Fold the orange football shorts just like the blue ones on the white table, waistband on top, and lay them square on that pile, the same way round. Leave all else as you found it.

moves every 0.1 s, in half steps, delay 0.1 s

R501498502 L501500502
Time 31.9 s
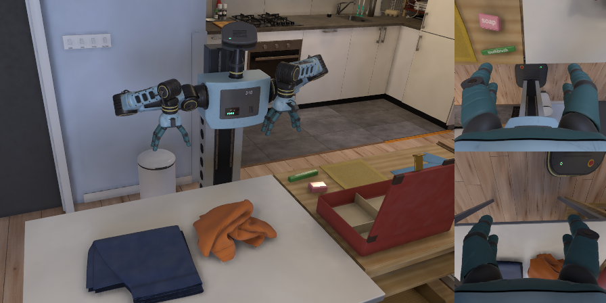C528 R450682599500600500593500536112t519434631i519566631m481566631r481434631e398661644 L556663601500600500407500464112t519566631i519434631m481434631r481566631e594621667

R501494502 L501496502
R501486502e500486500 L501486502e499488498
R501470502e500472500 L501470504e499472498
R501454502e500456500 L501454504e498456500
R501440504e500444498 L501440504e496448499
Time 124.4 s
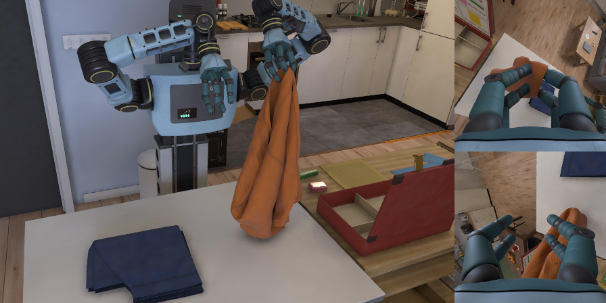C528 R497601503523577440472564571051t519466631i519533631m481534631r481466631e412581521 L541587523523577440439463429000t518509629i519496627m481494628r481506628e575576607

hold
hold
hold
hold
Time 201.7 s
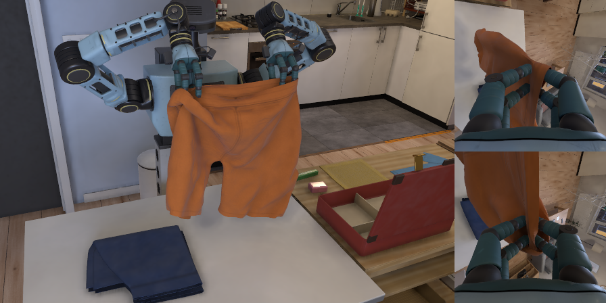C528 R478596503523577440528436428000t519490628i519505627m481509628r481492628e396583524 L544596529523577440528436429000t519508628i519496628m481495629r481506628e582584610

R507500506t500512495i500483490m500480489r500520489
R507500506t500507498i500490495m500487494r500512494
Rt500504499i500494498m500491497r500508497
Rt500503500i500497499m500494498r500505498
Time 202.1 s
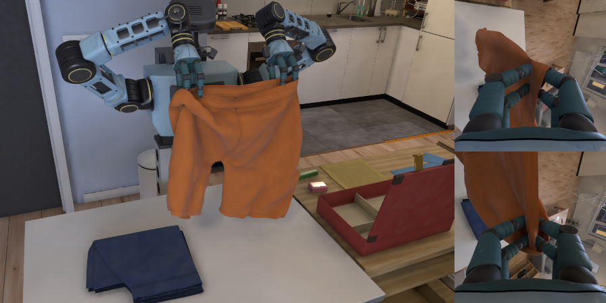C528 R479596503523577440528436428000t519489628i519506627m481509629r481492628e397583524 L544596529523577440528436429000t519508628i519496628m481495629r481506628e582584610

R500498502t500502500i500498500m500496499r500504499
R500498502t500501500i500499500m500498499r500503499
Ri500500501m500498500r500502500
Rt500500501i500500501m500499500r500502500
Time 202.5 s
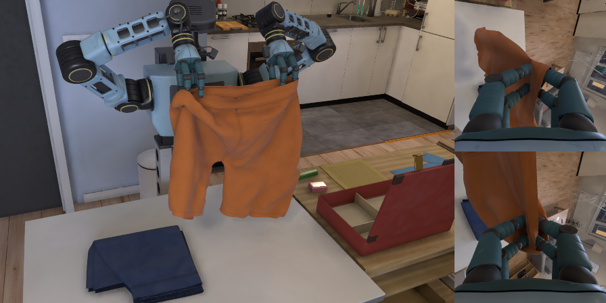C528 R479596503523577440528436428002t519489629i519507628m481509629r481491629e397583524 L544596529523577440528436429000t519508628i519496628m481495629r481506628e582584610

Ri500501501m500499500r500501500
hold
hold
Rr500502500
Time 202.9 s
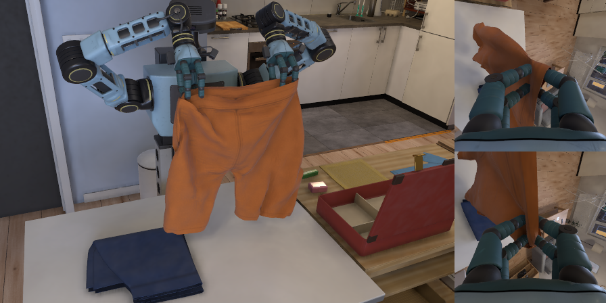C528 R479596503523577440528436428004t519488631i519508630m481510630r481491630e397583524 L544596529523577440529436429000t519508628i519496628m481495629r481506628e582584610

hold
Rm500499500
Rt500501500
hold
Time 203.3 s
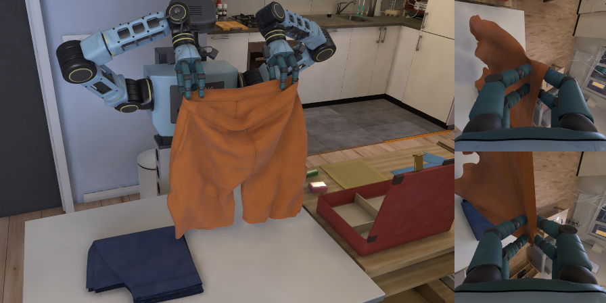C528 R479596503523577440528436428003t519489630i519508630m481510630r481490631e397583524 L544596529523577440529436429000t519508628i519496628m481495629r481506628e582584610

hold
Ri500499500
hold
R499498506
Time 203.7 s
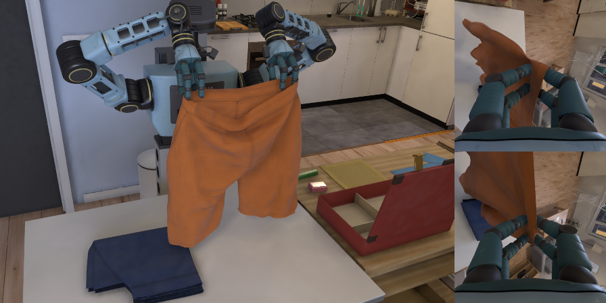C528 R479596503523577440528436428003t519489631i519508630m481510630r481490631e397583524 L544596529523577440528436429000t519508628i519496628m481495629r481506628e582584610

Rm500498500
hold
hold
hold
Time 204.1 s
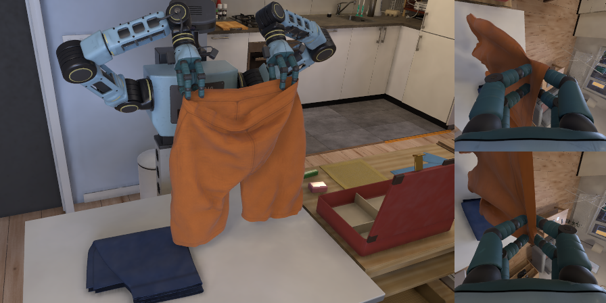C528 R479596504523577440528436428002t519489631i519507630m481510631r481490631e397583524 L544596529523577440529436429000t519508628i519496628m481495629r481506628e582584610

Rt500501500r500503499
hold
hold
Ri500499500
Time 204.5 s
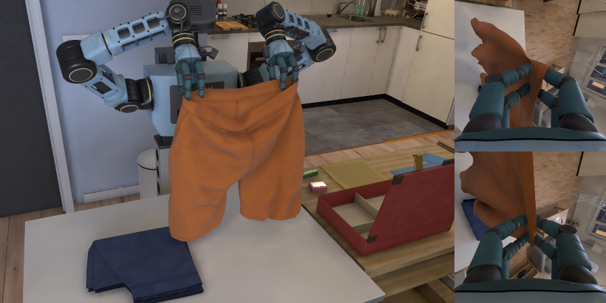C528 R479596504523577440528436428002t519489631i519508630m481509631r481490631e397583524 L544596529523577440529436429000t519508628i519496628m481495629r481506628e582584610

Rm500498499
hold
hold
hold
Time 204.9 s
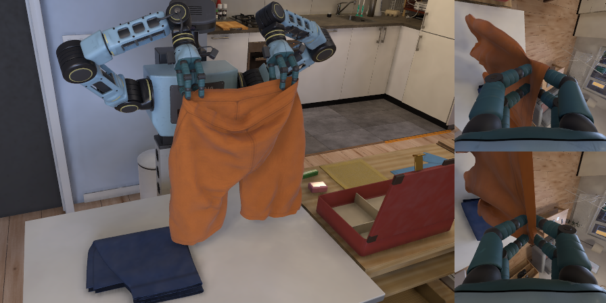C528 R479596504523577440528436428002t519489631i519507630m481509630r481490631e397583524 L544596529523577440529436429000t519508628i519496628m481495629r481506628e582584610

hold
hold
hold
hold
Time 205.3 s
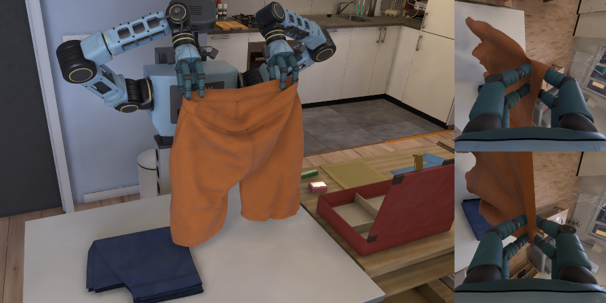C528 R479596504523577440528436428002t519489631i519507630m481509630r481490631e397583524 L544596529523577440529436429000t519508628i519496628m481495629r481506628e582584610

hold
hold
hold
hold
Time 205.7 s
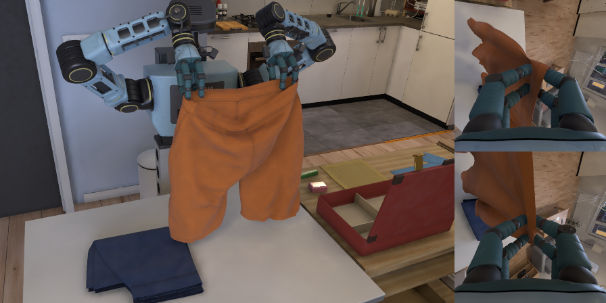C528 R479596504523577440528436428002t519489631i519507630m481509630r481490631e397583524 L544596529523577440529436429000t519508628i519496628m481495629r481506628e582584610

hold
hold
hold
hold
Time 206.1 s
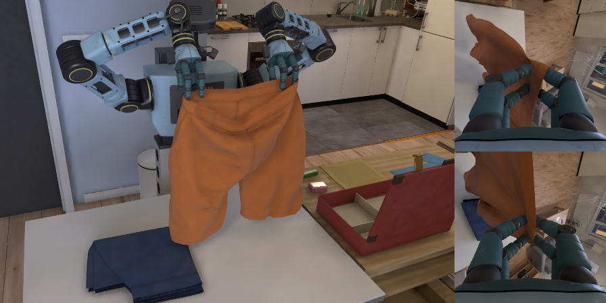C528 R479596504523577440528436428002t519489631i519507630m481509630r481490631e397583524 L544596529523577440529436429000t519508628i519496628m481495629r481506628e582584610

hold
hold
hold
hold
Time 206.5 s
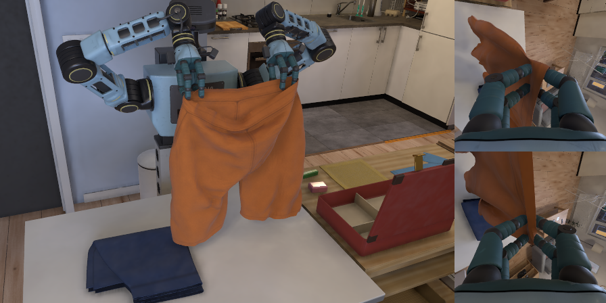C528 R479596504523577440528436428002t519489631i519507630m481509630r481490631e397583524 L544596529523577440529436429000t519508628i519496628m481495629r481506628e582584610

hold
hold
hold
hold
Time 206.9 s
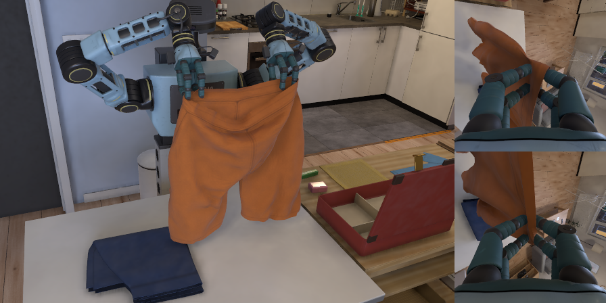C528 R479596504523577440528436428002t519489631i519507630m481509630r481490631e397583524 L544596529523577440529436429000t519508628i519496628m481495629r481506628e582584610

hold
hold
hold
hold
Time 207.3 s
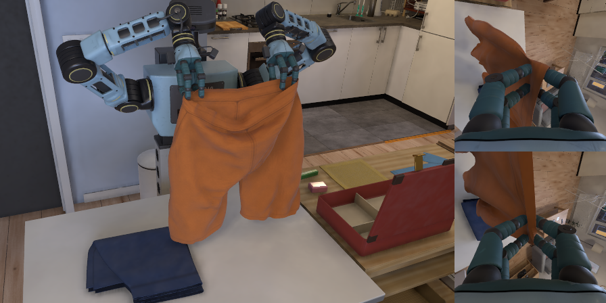C528 R479596504523577440528436428002t519489631i519507630m481509630r481490631e397583524 L544596529523577440529436429000t519508628i519496628m481495629r481506628e582584610

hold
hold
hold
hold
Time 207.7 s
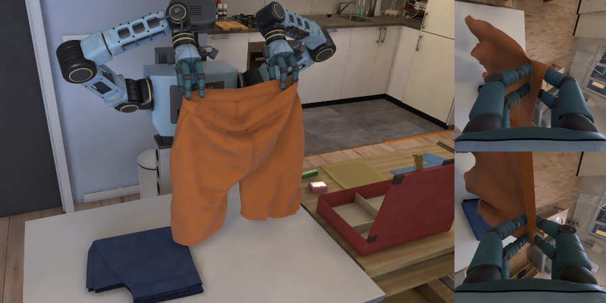C528 R479596504523577440528436428002t519489631i519507630m481509630r481490631e397583524 L544596529523577440529436429000t519508628i519496628m481495629r481506628e582584610

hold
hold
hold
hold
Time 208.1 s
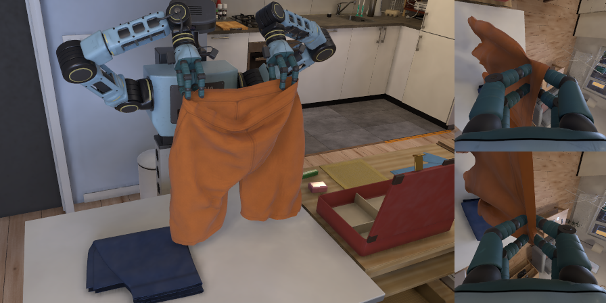C528 R479596504523577440528436428002t519489631i519507630m481509630r481490631e397583524 L544596529523577440529436429000t519508628i519496628m481495629r481506628e582584610

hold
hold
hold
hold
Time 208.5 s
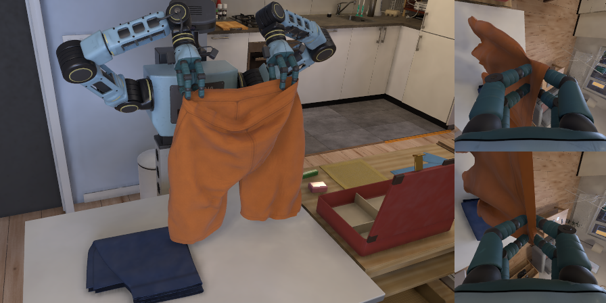C528 R479596504523577440528436428002t519489631i519507630m481509630r481490631e397583524 L544596529523577440529436429000t519508628i519496628m481495629r481506628e582584610

Rt500504498i500495498m500494498r500507497
Rt500513494i500483491m500481491r500520490
Rt500522487i500470479m500469479r500533478
Rt500527483i500464471m500463471r500539470
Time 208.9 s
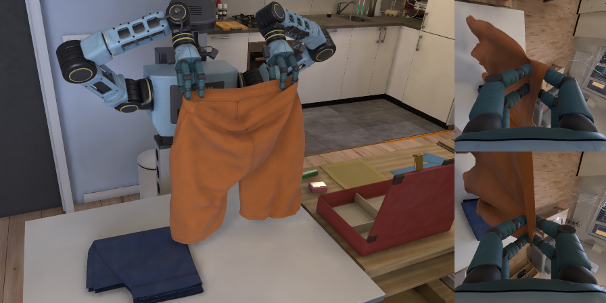C528 R479596504523577440528436428000t519490630i519506629m481507630r481491630e397583524 L544596529523577440529436429000t519508628i519496628m481495629r481506628e582584610

hold
Rr500538470
hold
hold
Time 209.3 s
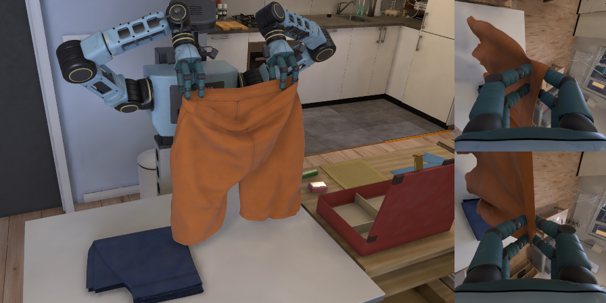C528 R479596504523577440528436428000t519491630i519506629m481507630r481492630e397583524 L544596529523577440529436429000t519508628i519496628m481495629r481506628e582584610

hold
hold
hold
hold
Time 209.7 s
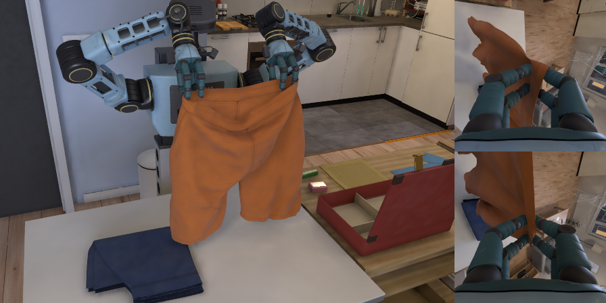C528 R479596504523577440528436428000t519491630i519506629m481507630r481492630e397583524 L544596529523577440529436429000t519508628i519496628m481495629r481506628e582584610

hold
hold
hold
hold
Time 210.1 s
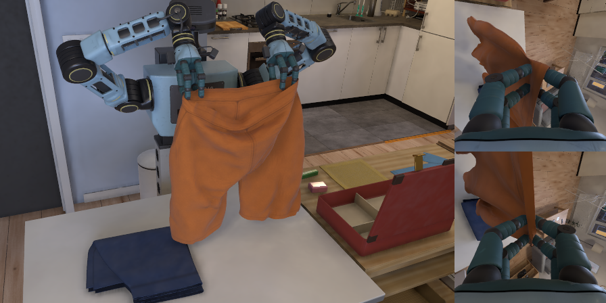C528 R479596504523577440528436428000t519491630i519506629m481507630r481492630e397583524 L544596529523577440529436429000t519508628i519496628m481495629r481506628e582584610

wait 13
R482494497500496500500 L480494505499498504500
R467490492500494502500 L461490508500496508500
R454488486499492504500 L446486511501494511500
R448488485497490503500 L437486511501494513500
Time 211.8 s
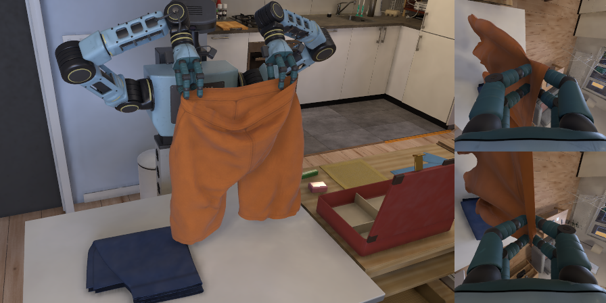C528 R478595503524577441529436429000t519491630i519506629m481507630r481492630e395584524 L542596529522577440530436429000t519508628i519496628m481495629r481506628e581583610

R449488483497490503500 L437486511500492515500
R451488483499490504500 L437488511500492515500
R450488485499490506500 L439486511500492515500e472472489
R450488485499490506500 L439488511500494515500
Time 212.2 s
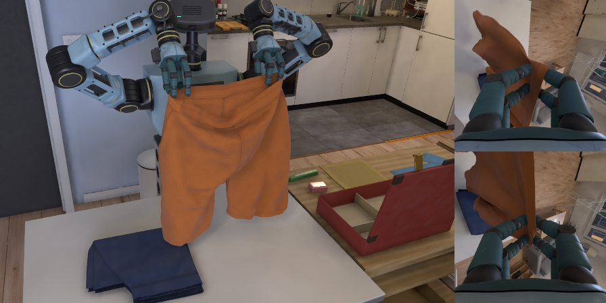C528 R470593500526577441534436431000t519491630i519506629m481507630r481492630e389587524 L532594531519579442538439430000t519508628i519496627m481495629r481506628e577579607

R450488485497490505500 L439488511500492515500
R450488485497490503500 L439488511500492515500
R452490486499490504500 L439490511500492515500
R452490486499490504500 L439490511500494515500
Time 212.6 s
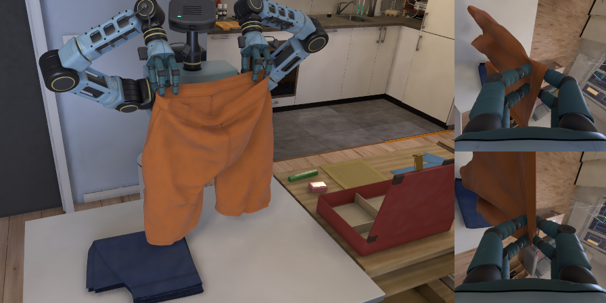C528 R462592497527577442540436434000t519491630i519506629m481507630r481492630e383591525 L522592532515581443545443432000t519508628i519496627m481495629r481506628e572574605

R452492486499490506500e467518514 L439490511500494516500
R452492486499490506500 L439492511500492516500
R454492486497490505500 L437492511500492516500
R454492486497490503500 L437492511498492514500
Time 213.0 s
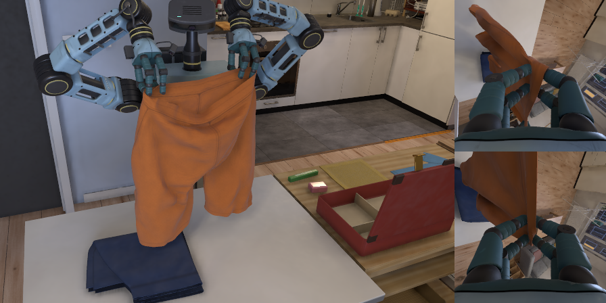C528 R454591494528577443545437437000t519491630i519506629m481507630r481492630e378594527 L512591533511582444553447433000t519508628i519497627m481495629r481506628e567571602

R454492486497490503500 L437494511498494514500
R454494486499490504500 L440494509500492515500
R454494486499490506500 L440494509500492515500
R454496486499490506500 L440494509500492516500e472490474
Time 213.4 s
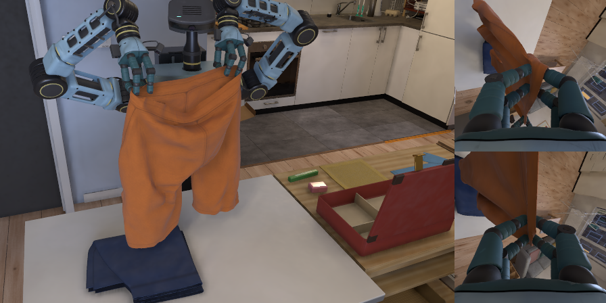C528 R447590491530577444550437440000t519491630i519506629m481507630r481492630e373597529 L502590534507582444559451436000t519508628i519497627m481495629r481506628e562568600

R456496487499490506500 L439496511500494516500e472492474
R456496487499490504500 L439496511500494516500
R456496487497490503500 L439496511500494516500
R455496489497490505500 L437496511500492515500
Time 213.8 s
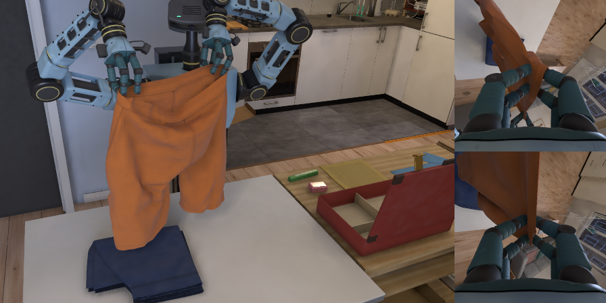C528 R440589488532578446555438444000t519491630i519506629m481507630r481492630e370600531 L492589535503583445566457438000t519508628i519496627m481495629r481506628e557566596

R455496489497490505500 L437496511500492515500
R455496489499490506500 L438496509500492515500
R455496489499490504500 L438496509498494516500
R458496487499490504500 L440496509498494516500e466496481
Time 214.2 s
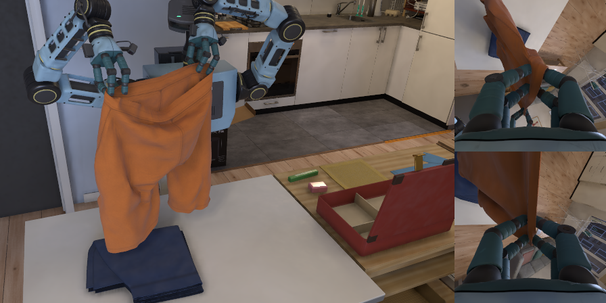C528 R432589486533578447560439448000t519491630i519506629m481507630r481492630e367603533 L481589536499584445572462441000t519508628i519497627m481495629r481506628e550564594

R458496487499490506500 L440496509500494516500e466500473
R457496489497490505500 L438496509500492516500e463500474
R457496489497490505500 L438496509500492516500
R457496489497490505500 L438496509500492516500
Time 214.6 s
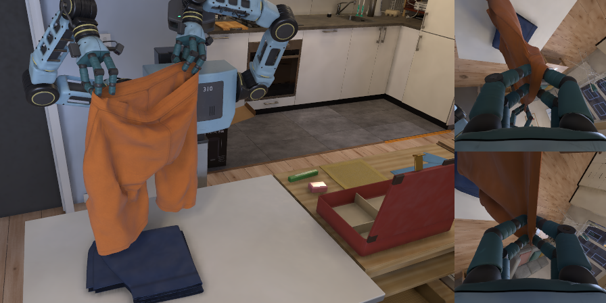C528 R425588484534578448564440452000t519491630i519506629m481507630r481492630e365605534 L471589536494583445577468444000t519508628i519496627m481495629r481506629e544563591

R457496489499490504500 L437496511498494516500
R457498489499490504500 L437496511498494516500
R457498489499490504500 L438496509498494516500
R461498490497490505500 L440496509500494515500
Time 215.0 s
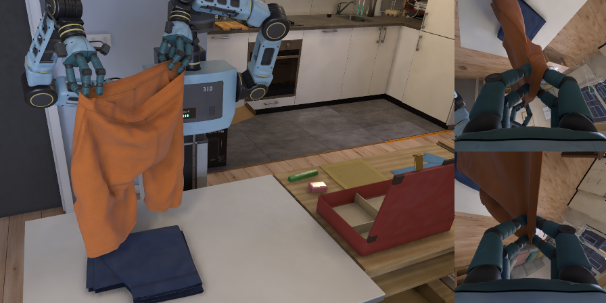C528 R418588481536579450568441456000t519491630i519506629m481507630r481492630e363607535 L460589537490583445581475448000t519508628i519497627m481495629r481506629e537562589

R471498493 L457496507499494510500
hold
hold
hold
